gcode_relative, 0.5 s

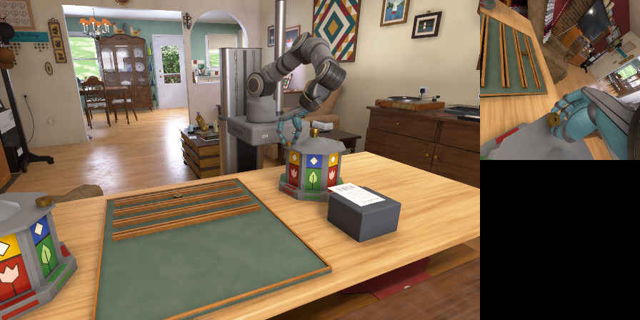R 474 -122 163, 1 0 -100, -83 -56 0, 13, tips 5 26 103, 23 52 105, 5 52 105. Base. Camera 1178 -590 381, -87 38 -32, 40 92 -2

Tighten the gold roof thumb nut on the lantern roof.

G91 G1 X0.1 Y0.8 Z3.6 A0.1 B0.1 C5.7 S25.0
M100 (thumb) -3.9 -13.8 1.0
M100 (index) 1.5 10.7 1.1
M100 (middle) 0.1 10.9 1.4
